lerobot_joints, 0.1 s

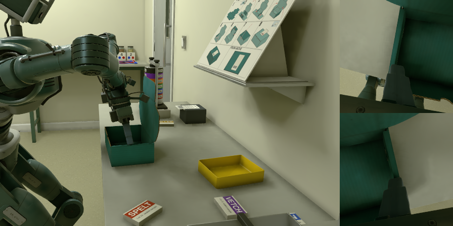R joints 109 42 -120 125 -100 77 78, 396 -188 89, 19 -17 -97, 5 -98 18, 0. L joints 104 14 -104 113 -90 83 98, 368 19 114, 15 13 -98, 1 -99 -13, 0. Torso joints 311. Base. Camera 289 -1225 464, 22 94 -26, 97 -23 2
{"right_j1.pos": 109.4, "right_j2.pos": 41.9, "right_j3.pos": -119.5, "right_j4.pos": 124.6, "right_j5.pos": -99.9, "right_j6.pos": 76.5, "right_j7.pos": 78.3, "right_grip.pos": 0, "left_j1.pos": 103.5, "left_j2.pos": 13.6, "left_j3.pos": -104.4, "left_j4.pos": 112.5, "left_j5.pos": -89.8, "left_j6.pos": 83.2, "left_j7.pos": 98.0, "left_grip.pos": 0, "t1.pos": 311.4, "forward.pos": 0.0, "left.pos": 0.0, "turn_left.pos": 0.0}

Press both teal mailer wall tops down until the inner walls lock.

{"right_j1.pos": 108.5, "right_j2.pos": 42.1, "right_j3.pos": -120.2, "right_j4.pos": 124.3, "right_j5.pos": -101.1, "right_j6.pos": 75.7, "right_j7.pos": 78.3, "right_grip.pos": 0, "left_j1.pos": 102.1, "left_j2.pos": 14.0, "left_j3.pos": -101.6, "left_j4.pos": 118.5, "left_j5.pos": -90.2, "left_j6.pos": 79.6, "left_j7.pos": 101.0, "left_grip.pos": 0, "t1.pos": 311.3, "forward.pos": -0.1, "left.pos": 0.0, "turn_left.pos": 0.0}
